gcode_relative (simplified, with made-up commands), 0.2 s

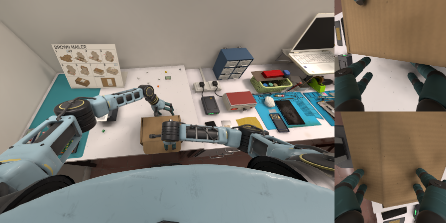R 299 -31 880, 20 0 -98, 98 0 20, 103, tips 19 -60 131, 19 59 131, -19 59 131, -19 -60 131. L 467 -29 843, -17 -46 -87, 1 88 -47, 78, tips 18 47 131, 19 -47 131, -19 -47 131, -19 47 131. Base. Camera 119 -7 1486, 49 -4 -87, -8 -100 0

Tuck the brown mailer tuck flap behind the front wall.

T1 G91 G1 X5.5 Y0.8 Z-5.1 A0.0 B-6.8 C0.1 S102.6
T2 G91 G1 X0.0 Y0.0 Z0.0 A0.0 B0.0 C0.0 S78.8
